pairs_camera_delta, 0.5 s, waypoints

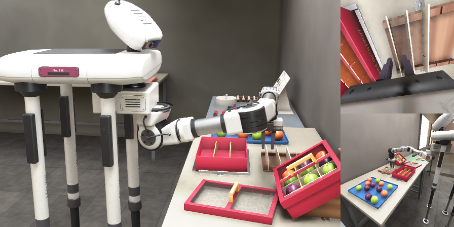R 415 138 1746, 1 97 24, 99 3 -16, 27. Base. Camera 1481, -1 -97 -24

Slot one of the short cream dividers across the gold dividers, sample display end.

position x=-1 y=+42 z=+12 rotation rx=+0.0 ry=+0.1 rz=-0.1 | base forward=+0 left=+0 turn_left=+0.0
